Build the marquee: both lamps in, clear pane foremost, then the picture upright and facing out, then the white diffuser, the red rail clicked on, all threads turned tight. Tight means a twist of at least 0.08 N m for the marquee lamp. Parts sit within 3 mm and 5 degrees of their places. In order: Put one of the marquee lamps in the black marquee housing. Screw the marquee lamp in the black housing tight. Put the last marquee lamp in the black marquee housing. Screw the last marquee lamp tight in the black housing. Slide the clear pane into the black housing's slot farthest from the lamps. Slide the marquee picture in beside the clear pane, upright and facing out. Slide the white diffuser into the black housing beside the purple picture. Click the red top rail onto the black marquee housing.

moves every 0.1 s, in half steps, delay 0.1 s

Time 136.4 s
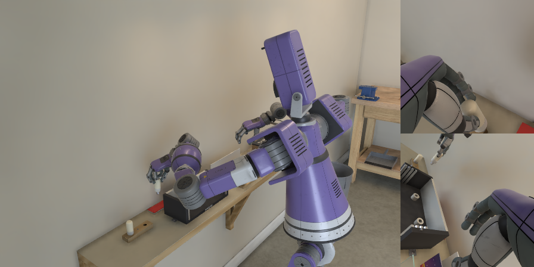C521 R552670661465593514408469476044t515517624i524576625m506576625r490540566e664628664 L454684597480597516594514532020t515471624i524436625m506436625r490457555e489658525

L576498575e510504582
L576502575500502498500e497464578
L574500573e489428578
L573500569e496426582
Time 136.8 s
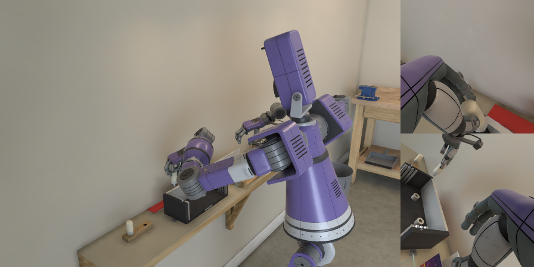C521 R552670661465593514408469476044t515517624i524576625m506576625r490540566e664628664 L471684613480597517594514531020t515471624i524436625m506436625r490456555e489651543

L575500571e511440587
L576500573e526452591
L576500575t502487496e538464590
L571516568e543476581
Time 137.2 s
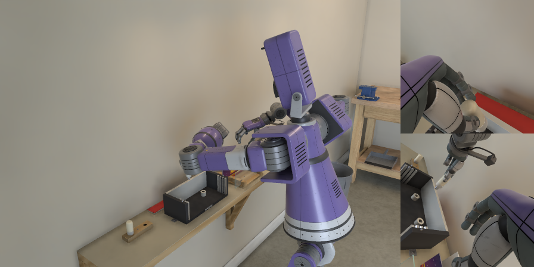C521 R552670661465593514408469476044t515517624i524576625m506576625r490540566e664628664 L487684629480597517594514532020t515471624i524436625m506436625r490456555e494640562

L560540557e543482571
L538560539500498500500e534496550
L518576519e525522526
L507578507e518536509
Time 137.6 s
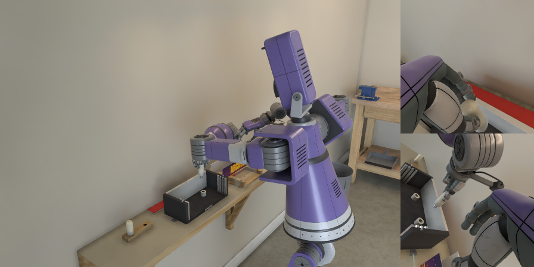C521 R552670661465593514408469476044t515517624i524576625m506576625r490540566e664628664 L498694640480597516593514532020t516471624i524436625m506436625r490456555e502641574

L502564502
L502546500
L500520500
hold
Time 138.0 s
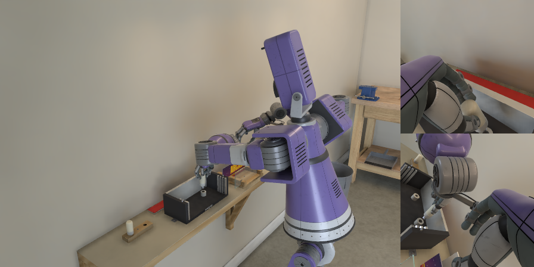C521 R552670661465593514408469476044t515517624i524576625m506576625r490540566e664628664 L499706640480597516594514532020t516471624i524436625m506436625r490456555e504646574

hold
L502506498497500496500
L502514500495500493500
L500518502
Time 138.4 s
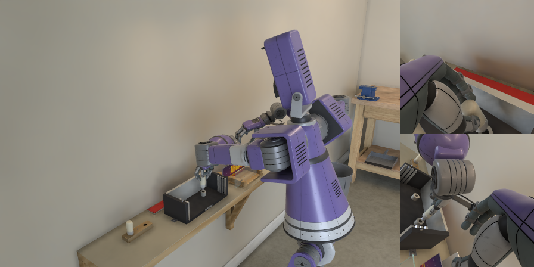C521 R552670661465593514408469476044t515517624i524576625m506576625r490540566e664628664 L499708640482597514594512532020t516471624i524436625m506436625r490456555e504647574

L500516502
L502514500
L500512500
L500508500
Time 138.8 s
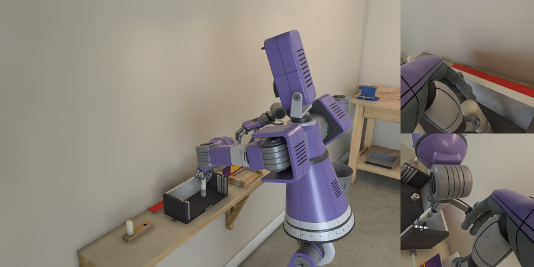C521 R552670661465593514408469476044t515517624i524576625m506576625r490540566e664628664 L499711640483598514594512532020t516471624i524436625m506436625r490456555e505648574

hold
hold
L500502498495524505500
L500502500489552508500t501488497e473478479
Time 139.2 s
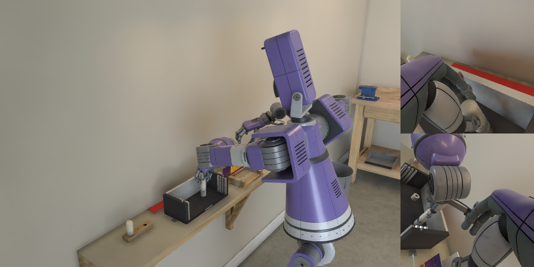C521 R552670661465593514408469476044t515517624i524576625m506576625r490540566e664628664 L499711640482597514596514525020t517471624i524436625m507436625r490456555e504648574

L498502500484578513500
L498502500481596516500t500489498e453454456
L500502500479604518500
L500502500479606518500e455446446
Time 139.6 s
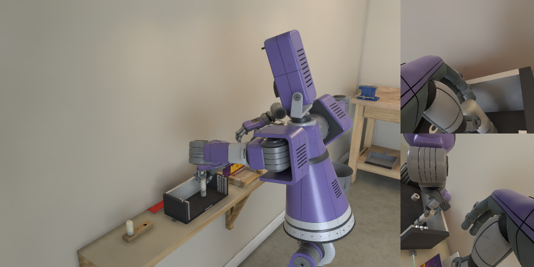C521 R552670661465593514408469476044t515517624i524576625m506576625r490540566e664628664 L499711640480597513588523459020t517471624i524436625m506436626r490456555e495639565

L498502500481606518500t499490498i499506499m499506497e461444447
L498502500481608518500
L500502500479604516500i499505499
L498502500479606516500t499490497
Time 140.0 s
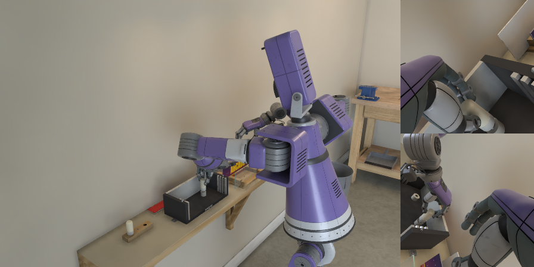C521 R552670661465593514408469476044t515517624i524576625m506576625r490540566e664628664 L499712640478597514529520406020t517471624i524436625m505436626r490456555e488628555

L498502500481606516500
L500502502481604516500
L498500502479606516500
L498498502479606516500e542464565
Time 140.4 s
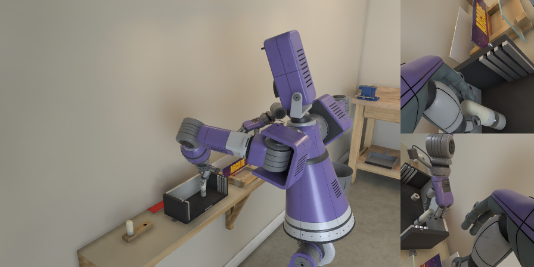C521 R552670661465593514408469476044t515517624i524576625m506576625r490540566e664628664 L499712640479596517451504413020t517472624i524437625m505437625r490456555e492614561

L500498502479606516500e531506551
L500498500477608519500t497488497i499503499m501503499e523538544
L500500502477604519500e523560542
L498500502477602519500e532572549
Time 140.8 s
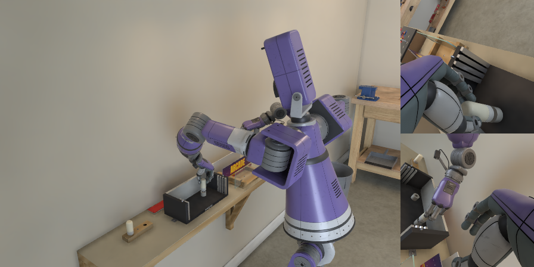C521 R552670661465593514408469476044t515517624i524576625m506576625r490540566e664628664 L499712640480596518404485475020t517473624i523437625m506438624r490456555e498620570

L498502502479588516500e538568549
L498500502484570513500e542554545
L500502502491538508500
L500500502497514505500
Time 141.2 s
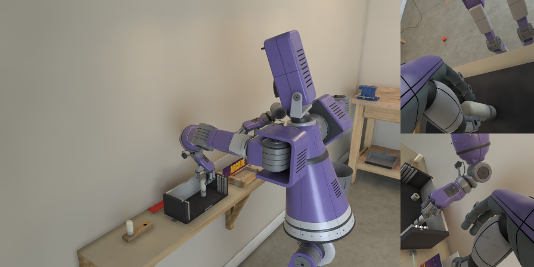C521 R552670661465593514408469476044t515517624i524576625m506576625r490540566e664628664 L499712640481597517407477527021t516473624i523436625m506436625r490456555e505631579

hold
hold
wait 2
Lt499494499i500502500m500503499
L500502502500502500500t500499500i500501500m500501500e500508498
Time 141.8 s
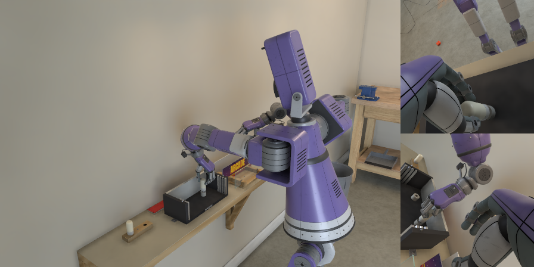C521 R552670661465593514408469476044t515517624i524576625m506576625r490540566e664628664 L499712640480597517407476528022t516473624i523436625m506436625r490456555e505631579

Lt500501500i500499500m500499500e500510498
L500498502t500501500i500498500m500498500
L498486500502488500500t500502500i500497500m500497500e480496482
L500474500505468497500t500503500i500497500m500497500e462486461
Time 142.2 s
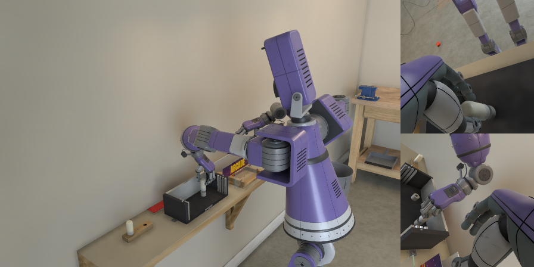C521 R552670661465593514408469476044t515517624i524576625m506576625r490540566e664628664 L499712640481597517407477528025t516475625i524434625m506435625r490456555e504632577

L498478500513438491500t499504500i500495500m500495501r500502504
L498490500518416486500t499502499m500496500r500501505
L500502498521404482500m500497500r500501505
L500500498521402482500t499500500r500501505
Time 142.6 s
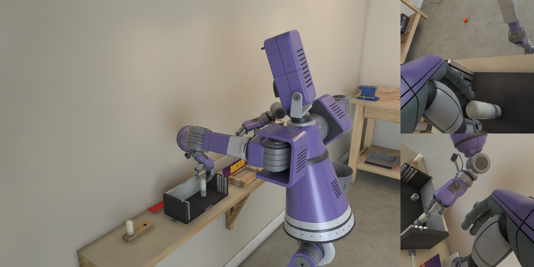C521 R552670661465593514408469476044t515517624i524576625m506576625r490540566e664628664 L499708641479596516404483478033t516478624i524429625m506430625r490458559e492627562

L502500498521404482500r500501505
L502500500521408484500r500501504
L502502500516428487500r500501503
L502500500510452490500
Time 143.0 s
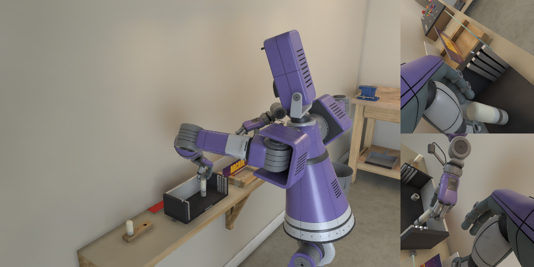C521 R552670661465593514408469476044t515517624i524576625m506576625r490540566e664628664 L499708640479596516440501420034t515478625i524429625m506429625r490459565e490615557

L500500500509462492500
L498498500509466494500e519468523
L498500500507466495500e511486512
L498502500509454492500e505494507
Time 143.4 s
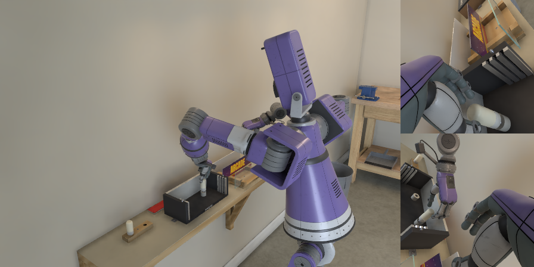C521 R552670661465593514408469476044t515517624i524576625m506576625r490540566e664628664 L499708641481597517465510407034t515478625i524429625m506429625r490460566e494608561

L500502500514430489500e501508504
L500502500518412486500e486538493
L500500500519404484500e476576480
L500502498519402482500e478604482
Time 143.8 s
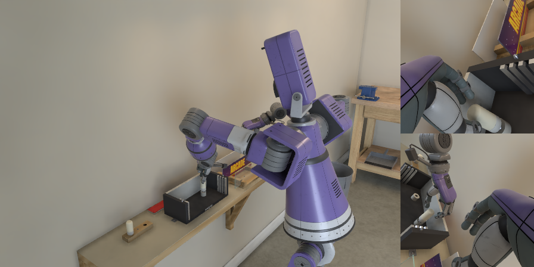C521 R552670661465593514408469476044t515517624i524576625m506576625r490540566e664628664 L499708641480596517520521404034t515478625i524429625m506429625r490460566e491617560

L495500497519402484500
L498502498519402484500
L501500504521402484500
L500500502522402486500e537572542
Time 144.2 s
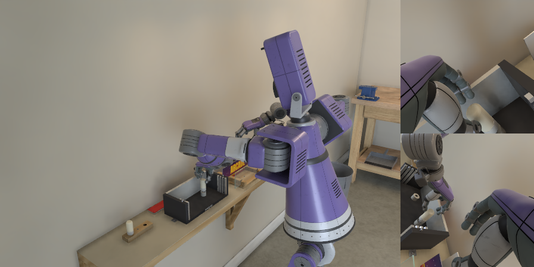C521 R552670661465593514408469476044t515517624i524576625m506576625r490540566e664628664 L499708640481597516581525447034t515478625i524429625m506429625r490460566e494634564

L498500500520404486500
L498500500519402484500e548552548
L500500502520402486500e551532551
L502508502518414486500
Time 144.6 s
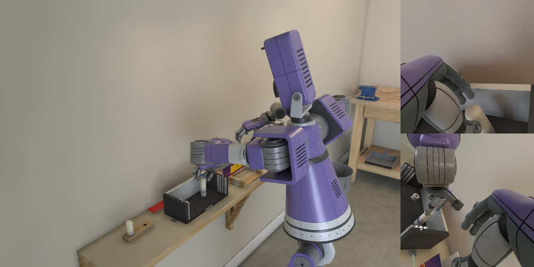C521 R552670661465593514408469476044t515517624i524576625m506576625r490540566e664628664 L499708640481597516597516518034t515478625i524429625m506429625r490460566e503645574

L500522502513440491500
L498526500507464496500
L500514500504486499500
hold
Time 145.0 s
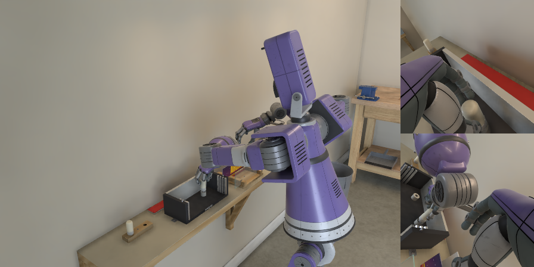C521 R552670661465593514408469476044t515517624i524576625m506576625r490540566e664628664 L499712640480597516583508556034t515478625i524429625m506429625r490460566e509650578

L500500500500500500500
hold
hold
Lt500494500i500505500m500505500
hold
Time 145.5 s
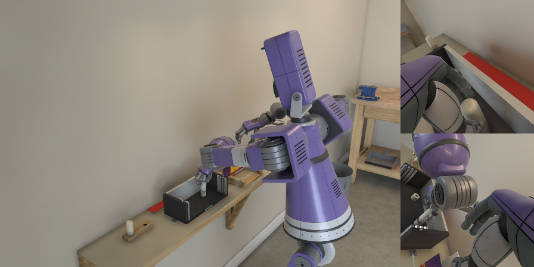C521 R552670661465593514408469476044t515517624i524576625m506576625r490540566e664628664 L499712640480597516582507556032t515477625i524430625m506430625r490460566e509650578

Lt500494500i500505500m500505500
Lt500495500i500505500m500505500
Lt500500499i500505500m500505500
Li500501500m500505500
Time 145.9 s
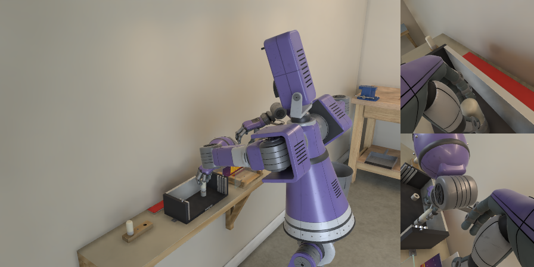C521 R552670661465593514408469476044t515517624i524576625m506576625r490540566e664628664 L499712640480597516582508556022t515473625i524435626m506436625r490460566e509650578

Lt501495499i499502499m500501499
Lt501489498i499503499m500501499r500500498
Lt501488498i499504499r500500497
Lt501490498m500503499
L498498500498510502500i499505498r500500497
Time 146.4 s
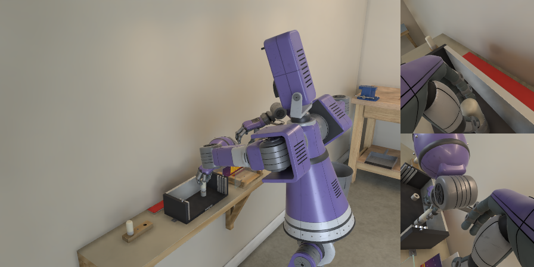C521 R552670661465593514408469476044t515517624i524576625m506576625r490540566e664628664 L499712640480597516583507556021t515471624i524435626m506436625r490460564e509650578

L498498500493532505500r500500497e482484489
L498500500488558511500
L498500500484582513500t501490498i500506499m500504499r500500497e456466466
L498500500481596516500t501489497m500505498
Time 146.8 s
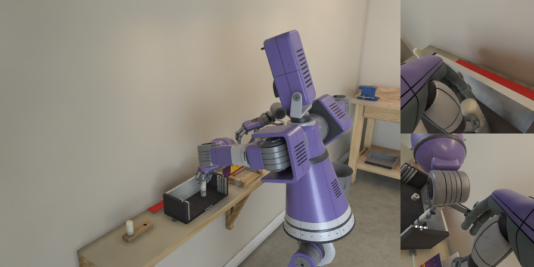C521 R552670661465593514408469476044t515517624i524576625m506576625r490540566e664628664 L499712640480597517595515527021t515471624i523435625m506436625r490460561e503646573

L498500500479602518500t501488497i499507498r500499497e452450454
L498500500479602518500
L498500500479602516500i499507498r500499498e457444449
L498502500479604516500r500499498
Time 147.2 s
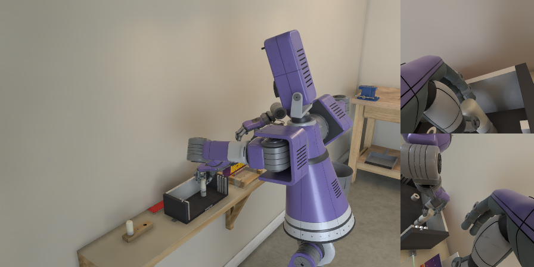C521 R552670661465593514408469476044t515517624i524576625m506576625r490540566e664628664 L499712640480597517584526452021t515471624i524435625m507436626r490459558e493635563

L498502500479602516500
L500502500479604518500e473472444
L500502502481602518500
L500500502481602516500
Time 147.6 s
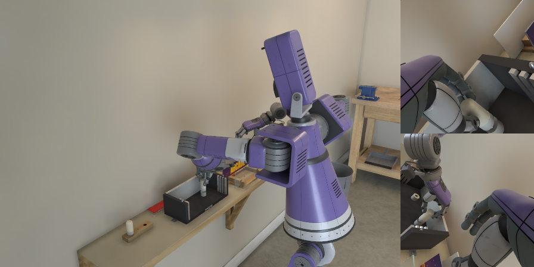C521 R552670661465593514408469476044t515517624i524576625m506576625r490540566e664628664 L499712640480597516524521405021t515471624i524436625m507436626r490458556e488626553

L500500502479602516500
L500500502481602516500
L502498502481600516500e536462560
L502498502479600516500e531496551
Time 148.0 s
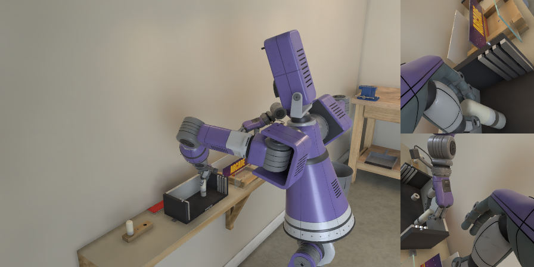C521 R552670661465593514408469476044t515517624i524576625m506576625r490540566e664628664 L499713641480596518449505414020t516472625i524436625m507437625r490458556e493614562

L504498501477602517500e523530542
L504500499479600518500e518554537
L502500500479602518500e527568544
L500502500479594516500e536568550
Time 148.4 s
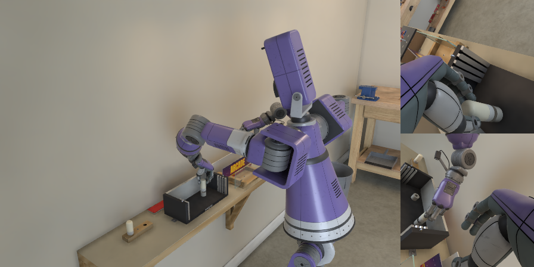C521 R552670661465593514408469476044t515517624i524576625m506576625r490540566e664628664 L499712641480596518405485474020t516472625i524436625m506438624r490458556e498624571

L500502498481580516500t498487497i499505499r500499500e543560551
L500502498486556513500
L500500498493528505500
hold
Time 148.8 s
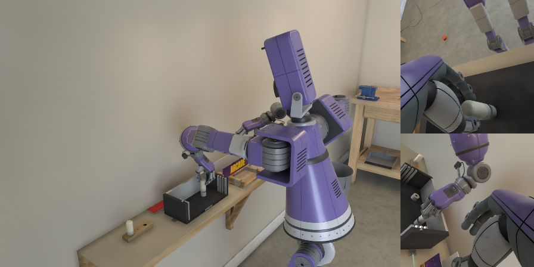C521 R552670661465593514408469476044t515517624i524576625m506576625r490540566e664628664 L499712641480597517407476527021t515472625i524436625m506436625r490457556e505632579

L500502500
hold
Lt502487496
L500502500500500502500t501492498i500503499m500503499
Lt500499500i500501500m500501500
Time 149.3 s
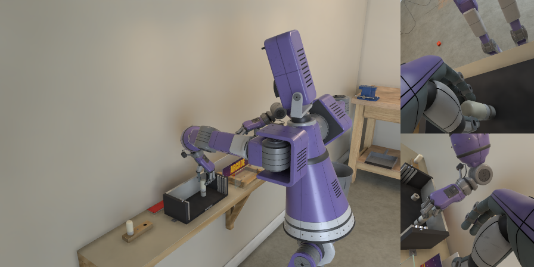C521 R552670661465593514408469476044t515517624i524576625m506576625r490540566e664628664 L499712640481597516407477528021t514473625i524436625m506436625r490457556e505632579

L498502500500502502500t500501500i500499500m500499500
Lt500501500i500498500m500498500
L500494500500496500500t500502500i500497500m500497500
L500478500504480497500t500503500i500497500m500497500
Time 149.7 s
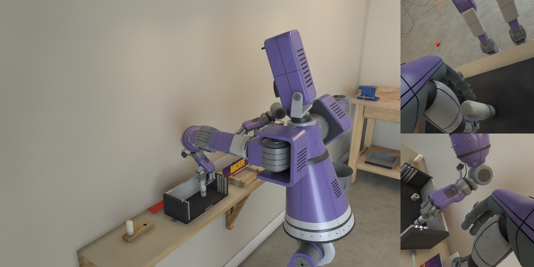C521 R552670661465593514408469476044t515517624i524576625m506576625r490540566e664628664 L499713640480597517407476529025t514474625i524434625m506435625r490457556e505632579

L500474500509458492500t501505499i500495500m500494500r500501503
L500484500516430487500t501503499m500496500r500502506
L500496500519410484500r500503507
L500498500521402484500i499499500r500501506
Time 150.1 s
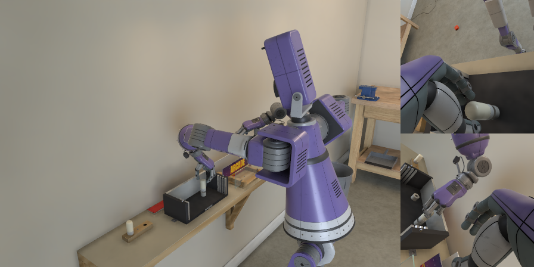C521 R552670661465593514408469476044t515517624i524576625m506576625r490540566e664628664 L499709640480597516402482488034t514478624i524429625m506429625r490459560e495626566

L500498500521404484500t501499500m500499500r500500504
L502500500521404482500r500500503
L502500500517418484500
L500500500512442489500
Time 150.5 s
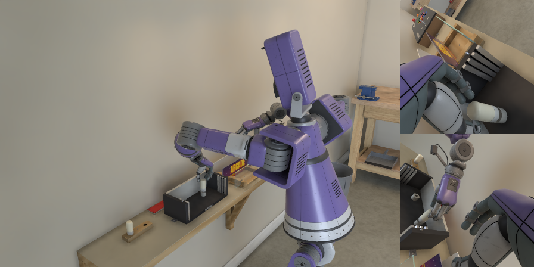C521 R552670661465593514408469476044t515517624i524576625m506576625r490540566e664628664 L499709640480597516434499425034t515478624i523429625m506429625r490460566e490616557

L500500500509462492500
L500500500507468495500
L500500500507470495500
L500500502507470495500e508486511
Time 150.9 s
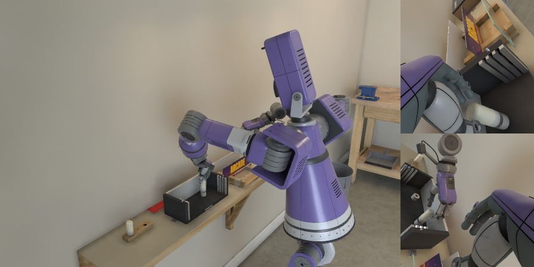C521 R552670661465593514408469476044t515517624i524576625m506576625r490540566e664628664 L499708640480597517460508409034t515478624i523429625m506428625r490460566e493609561

L500500502509462494500e503494505
L498500500513438491500e500506502
L500500500518416486500e488532490
L500502498519404484500e478572480
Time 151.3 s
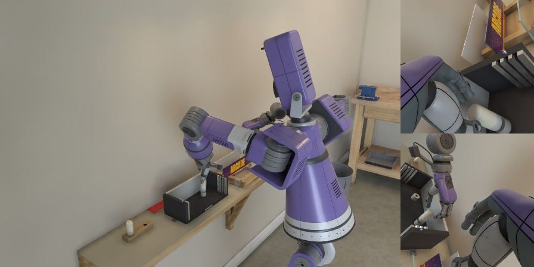C521 R552670661465593514408469476044t515517624i524576625m506576625r490540566e664628664 L499708641480596518499518402034t515478624i523429625m506428625r490460566e493611561

L500504498517404482500e477606476
L498500498519402482500e493608493
L497502496519402484500
L500500500520400486500e532564547
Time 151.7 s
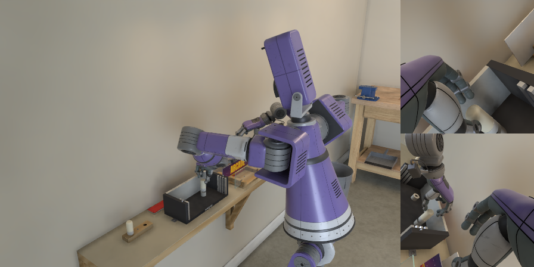C521 R552670661465593514408469476044t515517624i524576625m506576625r490540566e664628664 L499709640481597516566525429034t515478624i523429625m506428625r490460566e491632560

L500498502522402486500
L501500504522402486500e545550554
L498502502521402484500
L498500502519402484500e551534551
